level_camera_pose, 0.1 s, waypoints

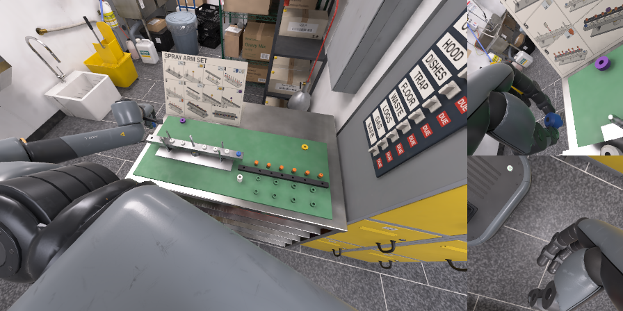R 272 918 -273, -40 62 -67, 31 78 54, 32, tips 17 23 124, 26 71 125, 6 71 124, -15 71 121. L -361 551 519, -20 97 10, 8 12 -99, 5, tips 17 -32 123, 25 -61 124, 6 -45 63, -14 -43 57. Base. Head 31 57. Camera 1560, 0 84 54, 100 0 0
R568730182460562433531578554032t500500500i500500500m500500500r500500500 L410638380480597510508512401005t500500500i500500500m500500500r500500500 B500500500 E500500

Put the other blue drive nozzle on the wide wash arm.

R568729182461563433531578554031i500500499m500499500 L410638376476597508498507400000t503487497i499512496 E497499
